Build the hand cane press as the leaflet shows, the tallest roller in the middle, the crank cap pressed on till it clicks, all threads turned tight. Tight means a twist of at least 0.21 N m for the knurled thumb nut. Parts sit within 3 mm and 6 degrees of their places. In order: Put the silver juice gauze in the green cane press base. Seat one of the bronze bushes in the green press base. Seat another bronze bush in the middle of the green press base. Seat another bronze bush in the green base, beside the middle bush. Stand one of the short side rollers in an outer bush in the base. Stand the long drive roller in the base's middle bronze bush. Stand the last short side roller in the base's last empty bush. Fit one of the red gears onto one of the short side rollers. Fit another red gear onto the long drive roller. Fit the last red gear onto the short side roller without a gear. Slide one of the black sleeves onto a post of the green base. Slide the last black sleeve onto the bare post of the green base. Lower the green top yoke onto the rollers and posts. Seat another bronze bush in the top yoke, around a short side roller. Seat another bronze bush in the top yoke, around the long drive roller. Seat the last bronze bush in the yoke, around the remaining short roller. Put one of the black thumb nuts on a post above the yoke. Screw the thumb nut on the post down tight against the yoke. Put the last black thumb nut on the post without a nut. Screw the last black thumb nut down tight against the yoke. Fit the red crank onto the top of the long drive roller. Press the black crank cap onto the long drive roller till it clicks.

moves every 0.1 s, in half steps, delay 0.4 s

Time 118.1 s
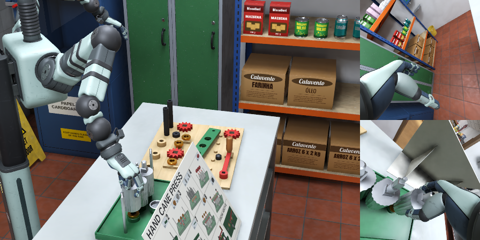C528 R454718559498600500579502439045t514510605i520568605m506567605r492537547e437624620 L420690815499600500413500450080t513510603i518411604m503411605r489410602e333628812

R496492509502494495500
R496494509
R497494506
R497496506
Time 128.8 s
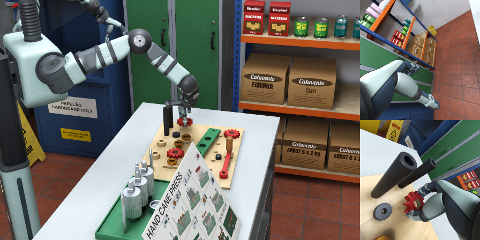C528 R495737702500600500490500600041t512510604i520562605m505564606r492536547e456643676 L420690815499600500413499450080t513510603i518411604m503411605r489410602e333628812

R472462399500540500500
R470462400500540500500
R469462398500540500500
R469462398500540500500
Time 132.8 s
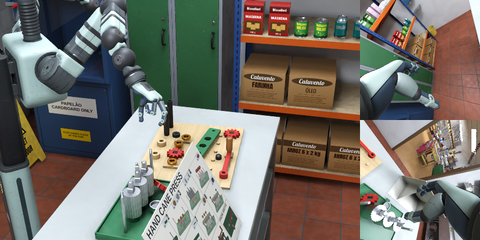C528 R471679594490594469585492448061t513503605i521576606m505577606r492534555e438619682 L419690815499600500413499450080t513510603i518411604m503411605r489410602e333628812

R523540508474552498500
R520556507477546499500
R515574506479538500500
R509584504487528501500e524564485
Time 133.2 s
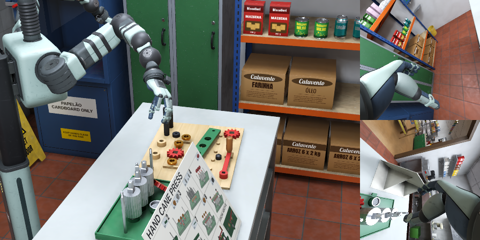C528 R476679597473585455555475420065t512500604i520578605m505579605r492534555e442641700 L419690815499600500413500450080t513510603i518411604m503411605r489410602e333628812

R505588502493516499500
R502588499496508500500
R499586498
R497586499
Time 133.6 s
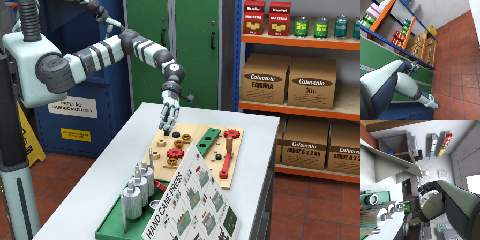C528 R480691599457577453526460412065t512500604i520578605m505579605r492534555e447656700 L419690815499600500413500450080t513510603i518411604m503411605r489410602e333628812

R497586499
R499586498
R499586498
R497576499
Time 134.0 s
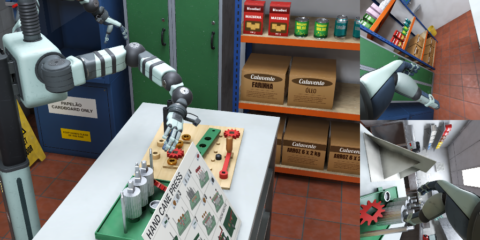C528 R481709599453575453518456412065t512500604i520578605m505579605r492534555e450666697 L419690815499600500413500450080t513510603i518411604m503411605r489410602e333628812

R497542499
R497512499
hold
hold
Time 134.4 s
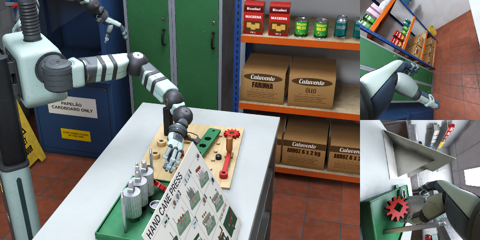C528 R481728599453575453518456412065t512500604i520578605m505579605r492534555e452675694 L419690815499600500413500450080t513510603i518411604m503411605r489410602e333628812

R492508493
R484518488e500518496
R481520486e498522496
R483518486
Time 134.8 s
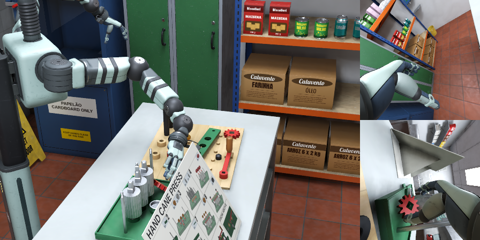C528 R481734599453575453519457412065t512500604i520578605m505579605r492534555e452677693 L419690815499600500413500450080t513510603i518411604m503411605r489410602e333628812

R486516487
R487514489
R492508493
hold
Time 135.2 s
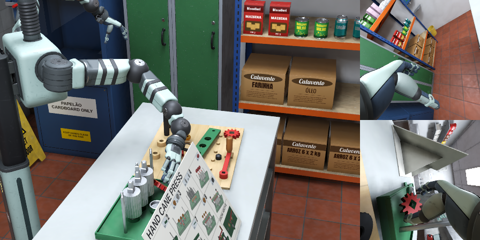C528 R478737597453575453519457412065t512500604i520578605m505579605r492534555e452680692 L419690815499600500413500450080t513510603i518411604m503411605r489410602e333628812

R499500498
Rt500504500i500496500m500497500
Rt500506500i500495500m500495500
Rt500506500i500495500
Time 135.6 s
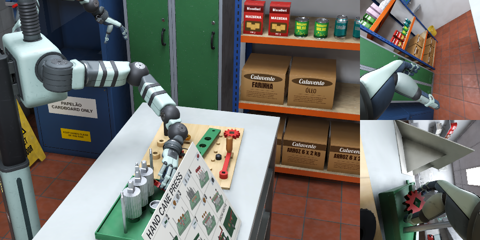C528 R476740595453575453519457412065t512500604i520578605m505579605r492534555e452682691 L419690815499600500413499450080t513510603i518411604m503411605r489410602e333628812

Rt500506500i500495500m500495500
Rt500505500i500495500m500495500
Rt500505500i500495500m500495500
Rt500505500i500495500m500495500
Rt499500500i500495500m500495500
Ri499495500m500499500
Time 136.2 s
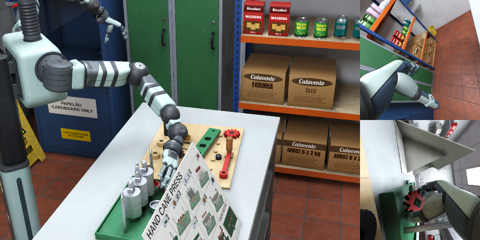C528 R476740595453575453519457412055t513506604i520573605m505574605r492534555e452682691 L419690815499600500413500450080t513510603i518411604m503411605r489410602e333628812

Ri499495500
Rt500501500i499500500m500499500
Rt500511500i500496500m500494499r500500499
Rt501521497i499491498m500489497r500500497
Rt502528495i499487498m500486497
Rt502525495m499487497
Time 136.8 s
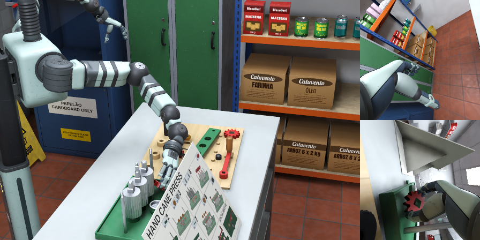C528 R476740595453575453519457412047t513507604i520565605m505569606r492534555e452682691 L419690815499600500413500450080t513510603i518411604m503411605r489410602e333628812

Rt502526494i499486497m499486496r500500498
Rt502526494m499485496r500500498
Rt501523495i499488497m500487497r500500498
Rt501518497i500490498m500490498r500500498
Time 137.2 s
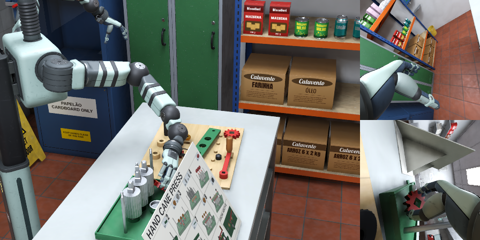C528 R476740595453575453519457412041t513512604i519564605m506567605r492534553e452682691 L419690815499600500413500450080t513510603i518411604m503411605r489410602e333628812

R502490504t501519497r500500498
R509476511r500500498
R516458516502496499500t501521496r500501498
R518446520505492497500t501520497
